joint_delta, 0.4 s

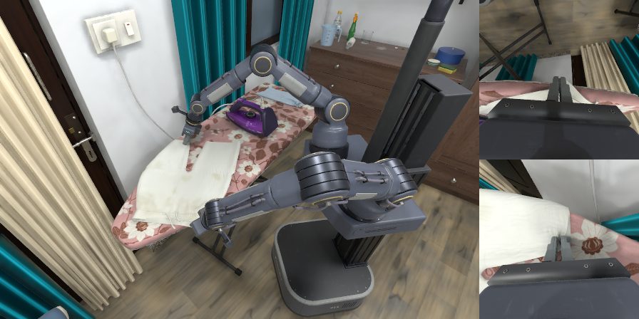R joints 0 55 -23 69 -4 31 5, 668 -340 867, 37 -10 -92, -26 -96 0, 7. L joints 8 56 9 82 0 29 -68, 603 110 835, 24 -44 -87, 88 47 0, 2. Torso joints 524. Camera 552 637 1615, -10 -73 -67, -99 14 0

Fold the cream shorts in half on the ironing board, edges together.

R496508499496500504505495 L500500500499500501500503
